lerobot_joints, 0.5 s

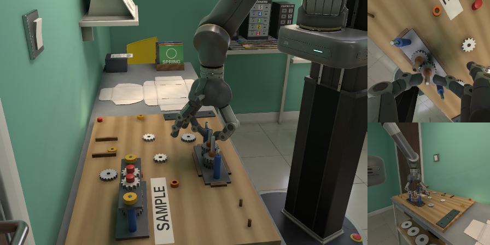R joints -39 47 -38 120 46 38 13, 510 48 99, 0 0 -100, 45 -89 0, 21, tips 0 -25 158, 30 97 175, 0 19 160, -30 103 173. Torso joints 847. Base. Camera 1016 761 555, -46 -78 -43, -86 51 0
{"j1.pos": -38.7, "j2.pos": 46.8, "j3.pos": -37.7, "j4.pos": 120.0, "j5.pos": 46.2, "j6.pos": 37.9, "j7.pos": 13.2, "grip.pos": 13, "thumb_x.pos": 0.0, "thumb_y.pos": -24.9, "thumb_z.pos": 158.3, "index_x.pos": 30.3, "index_y.pos": 97.4, "index_z.pos": 175.0, "middle_x.pos": 0.0, "middle_y.pos": 18.9, "middle_z.pos": 160.2, "ring_x.pos": -30.3, "ring_y.pos": 102.9, "ring_z.pos": 173.1, "t1.pos": 846.9, "forward.pos": 0.0, "left.pos": 0.0, "turn_left.pos": 0.0}

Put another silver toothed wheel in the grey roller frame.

{"j1.pos": -37.0, "j2.pos": 41.3, "j3.pos": -40.5, "j4.pos": 112.2, "j5.pos": 27.7, "j6.pos": 48.3, "j7.pos": 4.4, "grip.pos": 32, "thumb_x.pos": 0.0, "thumb_y.pos": -37.1, "thumb_z.pos": 158.3, "index_x.pos": 30.3, "index_y.pos": 123.4, "index_z.pos": 158.1, "middle_x.pos": 0.0, "middle_y.pos": 34.9, "middle_z.pos": 161.2, "ring_x.pos": -30.3, "ring_y.pos": 122.5, "ring_z.pos": 159.4, "t1.pos": 846.8, "forward.pos": 0.3, "left.pos": 0.0, "turn_left.pos": 0.0}
